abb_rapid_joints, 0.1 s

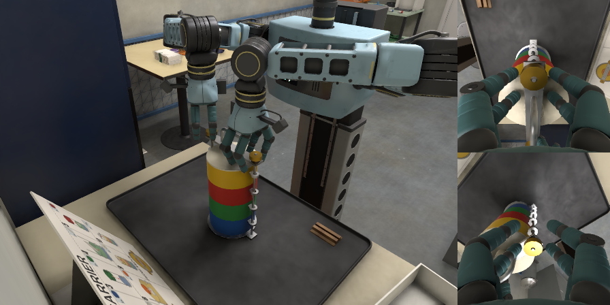R joints 101 16 -84 83 -80 100 16, 472 -19 256, 0 0 -100, -61 -79 0, 33, tips 19 -25 131, 19 25 131, -19 25 131, -19 -25 131. L joints 115 35 -104 100 -69 86 62, 460 112 233, 1 -2 -100, 100 0 1, 38, tips 19 27 131, 19 -27 131, -19 -27 130, -19 28 130. Torso joints 673. Base. Camera 891 513 629, -57 -61 -55, -73 69 0
T_ROB_R: MoveAbsJ [101.2,16.3,-83.8,83.0,-80.4,100.3,16.2], vmax, fine, tool0;
T_ROB_R: g_MoveTo 33.1;
T_ROB_R: Set_thumb [18.7,-24.7,131.2];
T_ROB_R: Set_index [18.6,24.6,131.0];
T_ROB_R: Set_middle [-18.6,25.2,131.4];
T_ROB_R: Set_ring [-18.6,-25.4,131.4];
T_ROB_L: MoveAbsJ [115.3,35.0,-104.4,99.7,-69.5,86.2,61.9], vmax, fine, tool0;
T_ROB_L: g_MoveTo 38.2;
T_ROB_L: Set_thumb [18.6,26.9,131.1];
T_ROB_L: Set_index [18.6,-27.5,130.8];
T_ROB_L: Set_middle [-18.6,-26.7,130.0];
T_ROB_L: Set_ring [-18.6,27.7,130.4];
Set_torso [672.9];
Set_base [0.0,0.0,0.0];

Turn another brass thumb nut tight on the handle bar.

T_ROB_R: MoveAbsJ [101.2,16.1,-83.8,82.6,-80.4,100.4,15.7], vmax, fine, tool0;
T_ROB_R: g_MoveTo 33.6;
T_ROB_R: Set_thumb [18.3,-25.0,131.2];
T_ROB_R: Set_index [18.6,24.7,131.1];
T_ROB_R: Set_middle [-18.6,25.3,131.1];
T_ROB_R: Set_ring [-18.6,-25.0,130.8];
T_ROB_L: MoveAbsJ [114.7,34.3,-105.3,99.4,-70.2,86.1,61.9], vmax, fine, tool0;
T_ROB_L: Set_thumb [18.6,27.2,131.1];
T_ROB_L: Set_index [18.6,-27.4,130.8];
T_ROB_L: Set_middle [-18.6,-27.6,132.1];
T_ROB_L: Set_ring [-18.6,26.7,131.0];
Set_torso [672.0];
Set_base [0.0,-0.1,0.0];
